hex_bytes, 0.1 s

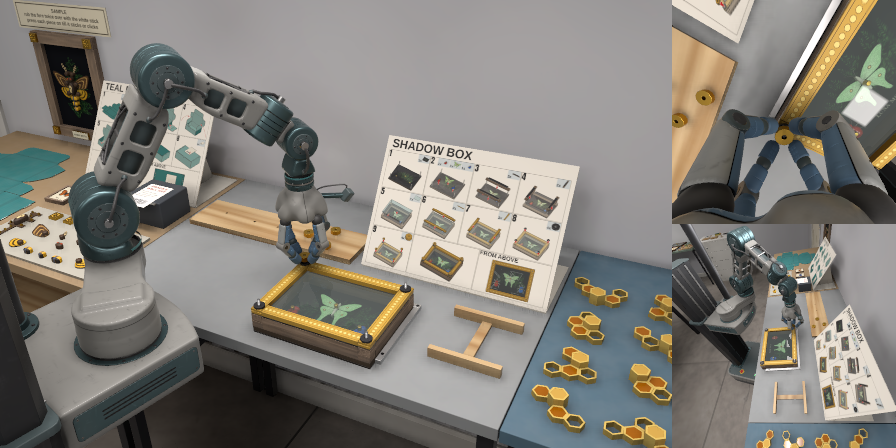R -98 762 1258, 0 100 0, -71 0 -71, 27, tips 0 -24 156, 22 0 157, 0 22 157, -23 0 157. Base. Camera 846, -2 48 88, 100 4 0

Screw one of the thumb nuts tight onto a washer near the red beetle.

8028007FA800802546D2D800800800819800801800810801800800800800800800
